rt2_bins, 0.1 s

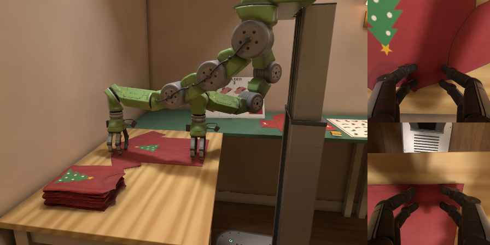R 289 42 23, 0 0 -100, -10 99 0, 46, tips 18 -31 147, 18 31 146, -18 31 146, -18 -30 146. L 652 77 23, 0 0 -100, -10 100 0, 46, tips 18 31 147, 18 -31 147, -18 -31 147, -18 31 147. Base. Camera 58 1087 467, 26 -93 -27, -96 -27 -1

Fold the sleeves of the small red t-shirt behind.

0 129 128 127 128 128 128 163 128 128 128 128 128 128 128 128 128 128 128 128 128 128 127 128 128 128 162 128 128 128 128 128 128 128 128 128 128 128 128 128 128 128
